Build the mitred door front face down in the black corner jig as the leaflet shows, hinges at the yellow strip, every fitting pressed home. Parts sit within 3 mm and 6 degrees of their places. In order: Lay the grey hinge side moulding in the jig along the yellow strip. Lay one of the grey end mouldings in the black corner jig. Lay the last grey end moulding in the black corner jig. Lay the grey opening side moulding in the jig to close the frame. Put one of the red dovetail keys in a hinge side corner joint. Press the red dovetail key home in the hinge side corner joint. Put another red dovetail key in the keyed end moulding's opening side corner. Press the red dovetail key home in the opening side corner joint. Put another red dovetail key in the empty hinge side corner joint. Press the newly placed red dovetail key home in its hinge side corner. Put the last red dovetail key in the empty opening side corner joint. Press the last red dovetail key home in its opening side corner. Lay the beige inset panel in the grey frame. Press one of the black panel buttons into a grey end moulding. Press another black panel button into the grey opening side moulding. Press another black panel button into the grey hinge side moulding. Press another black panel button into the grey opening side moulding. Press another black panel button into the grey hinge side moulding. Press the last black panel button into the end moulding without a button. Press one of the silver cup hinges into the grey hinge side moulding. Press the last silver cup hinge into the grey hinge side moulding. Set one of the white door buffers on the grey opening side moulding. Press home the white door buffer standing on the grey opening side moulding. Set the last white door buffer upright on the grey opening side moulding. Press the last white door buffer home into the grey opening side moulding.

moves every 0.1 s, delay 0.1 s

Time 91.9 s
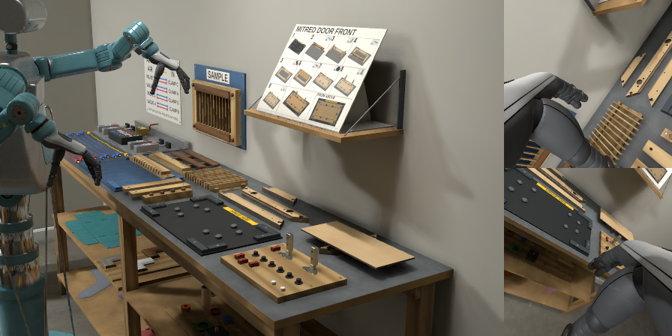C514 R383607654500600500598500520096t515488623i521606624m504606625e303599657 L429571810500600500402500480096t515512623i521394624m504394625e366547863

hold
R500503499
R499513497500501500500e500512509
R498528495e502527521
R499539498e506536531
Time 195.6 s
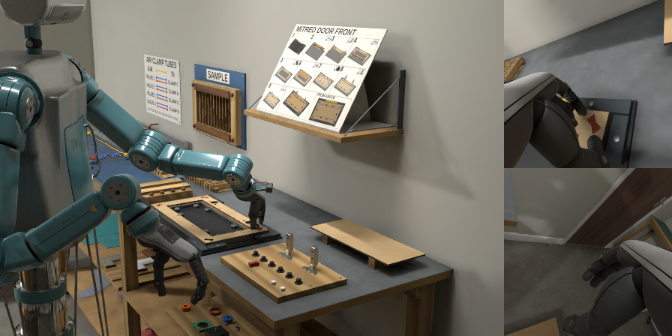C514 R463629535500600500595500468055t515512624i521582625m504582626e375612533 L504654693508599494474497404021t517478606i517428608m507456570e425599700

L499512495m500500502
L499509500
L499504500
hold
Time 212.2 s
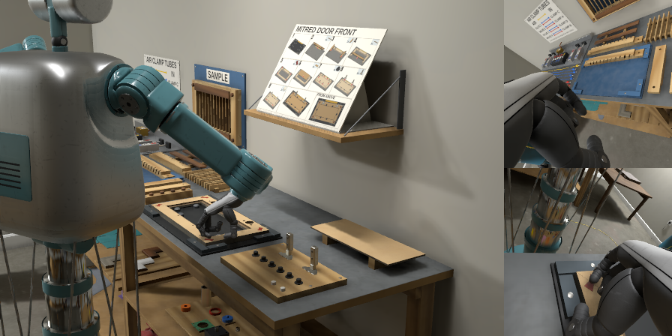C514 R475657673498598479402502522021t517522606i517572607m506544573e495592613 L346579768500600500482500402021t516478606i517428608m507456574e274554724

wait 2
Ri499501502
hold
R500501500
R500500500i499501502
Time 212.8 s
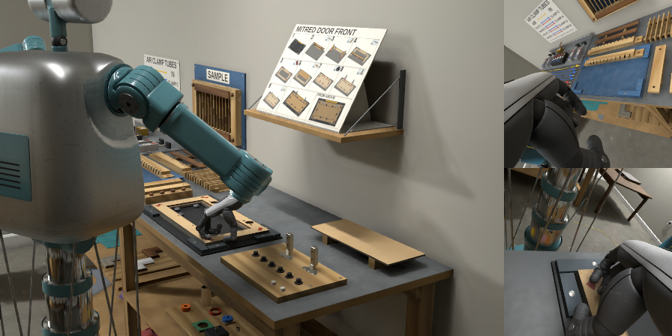C514 R474658673497598479402502522020t517522606i517571607m506544574e494593614 L346579768500600500482500402021t516478606i517428608m507456574e274554724

R501495500i499502502
R501490500
R500485500
R499481500i500499499
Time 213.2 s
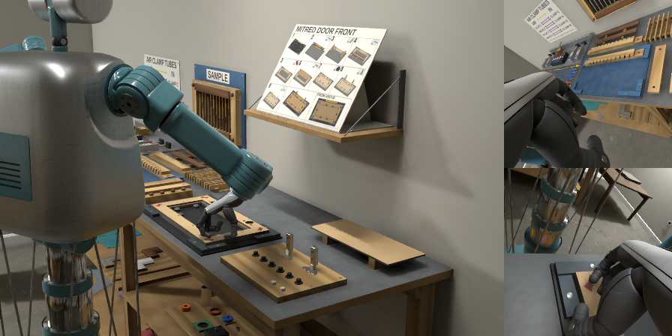C514 R475655673498598479402503522021t517522606i516572609m506544574e495592613 L346579768500600500482500402021t516478606i517428608m507456574e274554724

R500484500
hold
R500498500
hold
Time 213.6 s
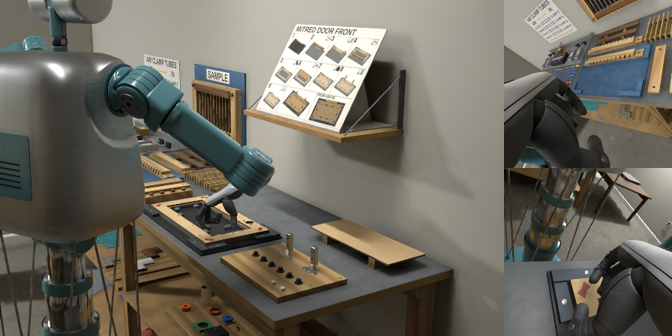C514 R475650673498598479402503522021t517522606i517571608m506544574e496590612 L346579768500600500482500402021t516478606i517428608m507456574e274554724

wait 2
Re493509500
Re485518499
Re480523500
Re478523502
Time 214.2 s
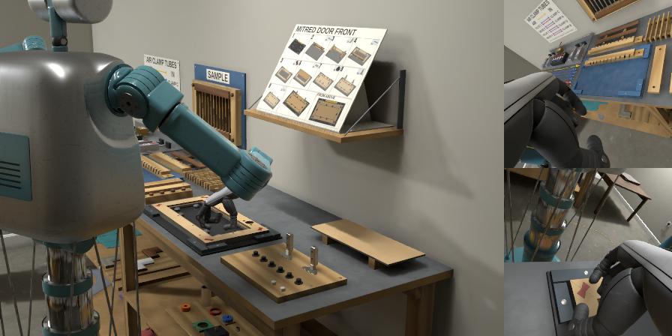C514 R475650673498598479402502522020t517522606i517571608m506544574e494594612 L346579768500600500482500402021t516478606i517428608m507456574e274554724

Re477523504
Re476522506
Re474521508
Re476517509
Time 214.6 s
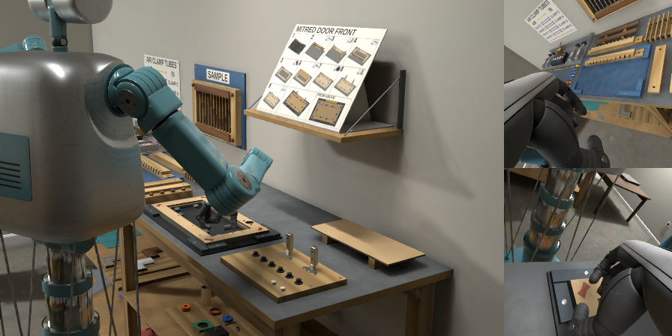C514 R475650673497598479402502522020t517522606i517571608m506544574e484603613 L346579768500600500482500402021t516478606i517428608m507456574e274554724

hold
hold
hold
hold
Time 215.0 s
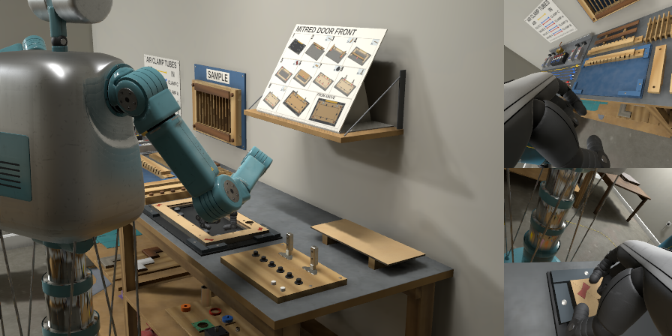C514 R475650673498598479402502522020t517522606i517571608m506544574e478608615 L346579768500600500482500402021t516478606i517428608m507456574e274554724

Rt500499503i500502504m500500503
Rt501492512i500512513m499502518
Rt501480517i501525517m498517538
Rt500470514i503527512m498550546
Rt501473506i505521504m499555534
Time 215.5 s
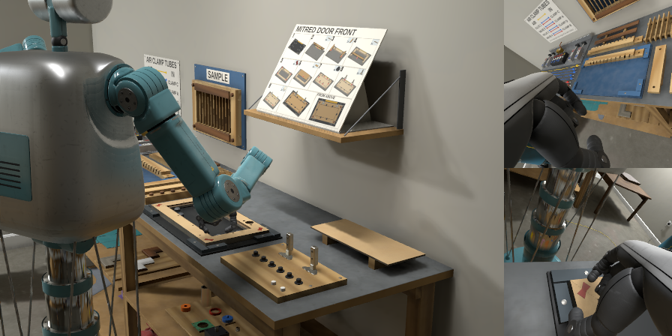C514 R475650673498598479402503522035t518515617i516584621m505545592e478608615 L346579768500600500482500402021t516478606i517428608m507456574e274554724

Rt498484500m500546514
Ri502504499m500523501
Rm500510499
Rt499501500i500496501m500499499
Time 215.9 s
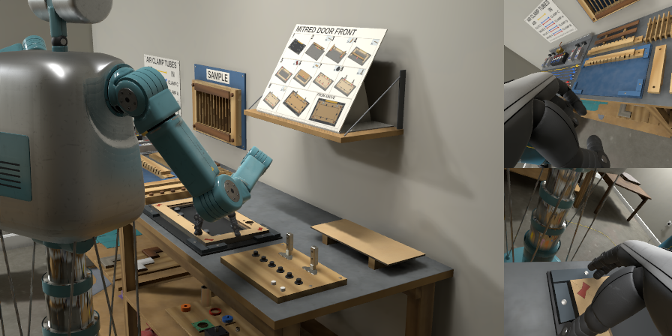C514 R475650673498598479402503522096t517489623i521605624m504603626e478608615 L346579768500600500482500402021t516478606i517428608m507456574e274554724

R505496499500499498500t499507501i500490501m500491500
R512490497500496496500t499512501i500485501m500488500e514490498
R519485496500494494500t499514501i500487500m500488500e524482495
R523483496501493493500t500512500i500489500m500488500e529476494
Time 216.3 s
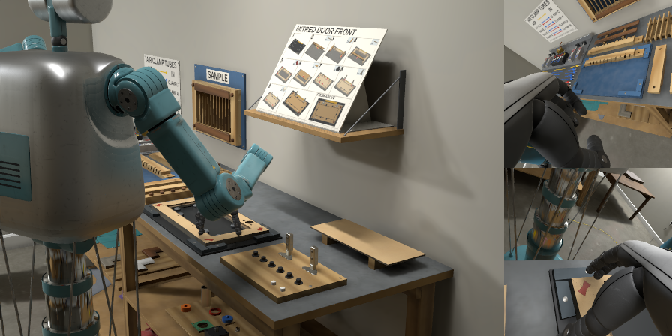C514 R477648672501598479402505519087t515495624i521595626m504597625e480606615 L346579768500600500482500402021t516478606i517428608m507456574e274554724

R526482495501492491500t500511500i500488500m500488500e530473493
R528481494501491490500t500512500i500488500m500488500e529470493
R532484493501491490500t500512500i500488500m500488500e527469493
R535488492502490489500t500511500i500488500m500488500e524468492
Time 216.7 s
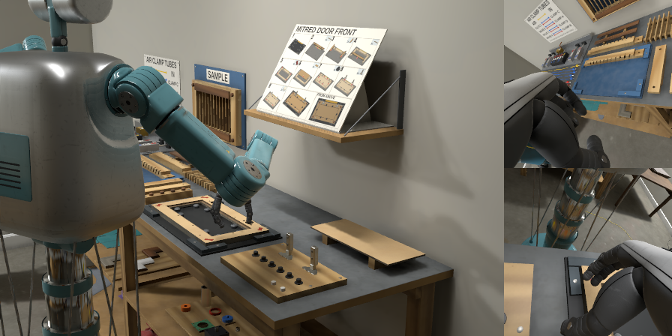C514 R488640670516597481402518508057t515509625i521580625m504583625e493595613 L346579768500600500482500402021t516478606i517428608m507456574e274554724

R537492491503489488500t500510500i500488500m500488500e520471490
R538495491503488488500t500510500i500495500m500490500e514477490
R538498491503488488500t500509500i500496500m500495500
R538499492504489487500t500504500m500497500
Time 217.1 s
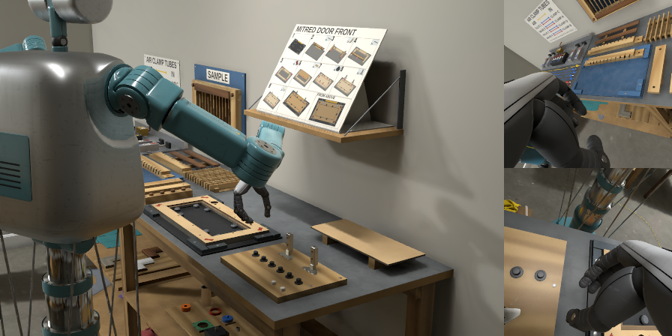C514 R504636667534593489406534494031t515522625i521567626m504569625e501583609 L346579768500600500482500402021t516478606i517428608m507456574e274554724

R538500492505489487500i500499500m500499500
R539501491505488488500t500504499i500496499m500497499
R539501490505488488500t500502500i500499500m500499500
R539501490505489488500
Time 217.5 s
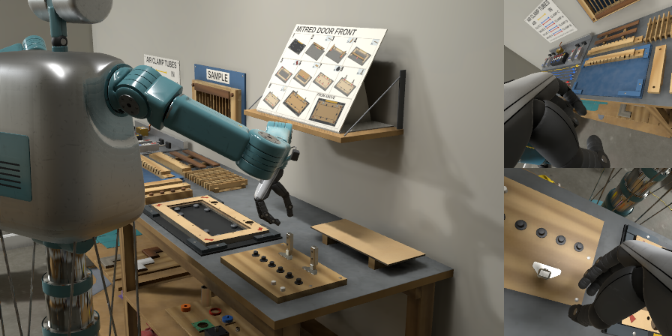C514 R521636664551586502416551481024t515527625i521566625m504566625e503578603 L346579768500600500482500402021t516478606i517428608m507456574e274554724

R538502490506489488500
R538504491506489488500
R538506491506489489500
R537508491507489489500
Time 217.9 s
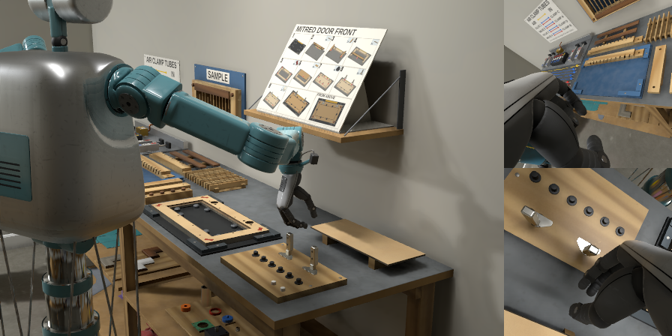C514 R538637661563575518429566474022t515528625i521565626m504565625e504572596 L346579768500600500482500402021t516478606i517428608m507456574e274554724

R534509491507490490500
R530509492506491492500
R524510494505493494500
R519511495504494495500
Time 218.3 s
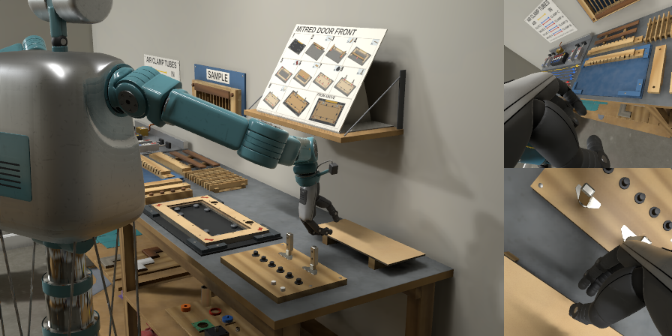C514 R553640658569564534443577471022t515528625i521565626m504565625e504569591 L346579768500600500482500402021t516478606i517428608m507456574e274554724

R514512496502496496500
R509512497501497497500
R504509499501498498500
hold
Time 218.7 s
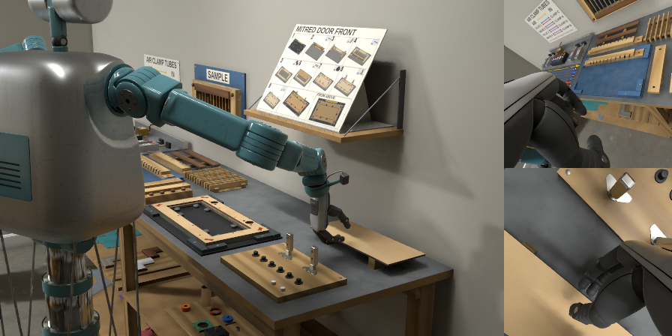C514 R559645656570558541450581470022t515528625i521565626m504565625e503570591 L346579768500600500482500402021t516478606i517428608m507456574e274554724

hold
hold
R501510501
R502519503
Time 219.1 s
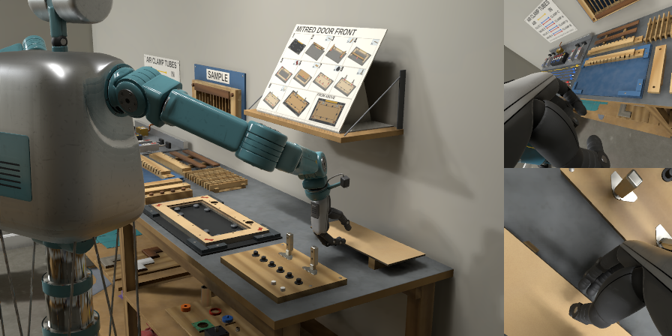C514 R559645656570557542451582470022t515528625i521565626m504565625e503571591 L346579768500600500482500402021t516478606i517428608m507456574e274554724

R504520504501501501500
R507514504
R510508505500500500500
R511503507
